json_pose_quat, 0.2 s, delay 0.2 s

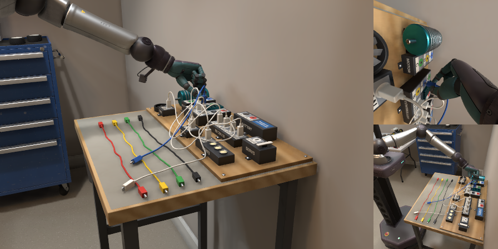R 729 140 893, 31 -69 -65, 91 42 -1, 0, tips 15 37 125, 16 58 126, 7 45 63, -11 43 56, -22 42 51. Base. Camera 265 -842 1190, 36 87 -34, 92 -39 -2
{"arm": {"position": [0.729, 0.140, 0.893], "rotation": [0.350, 0.486, 0.767, -0.231], "gripper": 0.000, "thumb": [0.015, 0.037, 0.125], "index": [0.016, 0.058, 0.126], "middle": [0.007, 0.045, 0.063], "ring": [-0.011, 0.043, 0.056], "little": [-0.022, 0.042, 0.051]}, "base": [0.000, 0.000, 0.000]}

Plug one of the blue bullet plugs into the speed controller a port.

{"arm": {"position": [0.728, 0.139, 0.891], "rotation": [0.349, 0.486, 0.767, -0.232], "thumb": [0.018, 0.060, 0.116], "index": [0.020, 0.034, 0.116], "ring": [-0.010, 0.043, 0.056], "little": [-0.021, 0.041, 0.051]}}
